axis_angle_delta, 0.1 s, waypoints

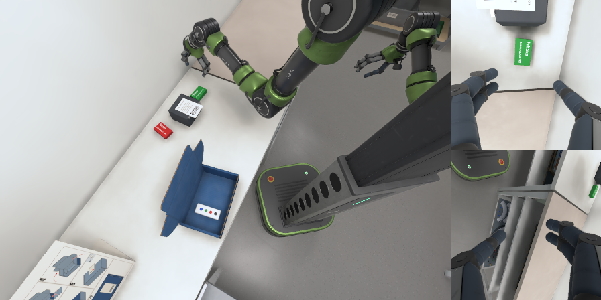R 362 -223 173, 13 58 -81, 12 80 59, 60, tips 0 -39 145, 12 38 147, -12 38 147. L 523 516 185, 8 7 -99, 66 74 10, 84, tips 0 51 146, 12 -50 147, -12 -50 147. Base. Camera -255 476 903, 42 -3 -91, -16 -99 -4

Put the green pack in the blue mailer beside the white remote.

right position: -0.1 0.1 0.0; rotation: -0.44 -0.90 0.01 0.5; gripper: 6.0; thumb: 0.0 0.0 0.0; index: 0.0 0.0 0.0; middle: 0.0 0.0 0.0
left position: -0.3 0.6 -4.8; rotation: -0.67 0.73 0.12 2.6; gripper: 8.4; thumb: 0.0 0.0 0.0; index: 0.0 0.0 0.0; middle: 0.0 0.0 0.0
base: 0.0 0.0 0.0
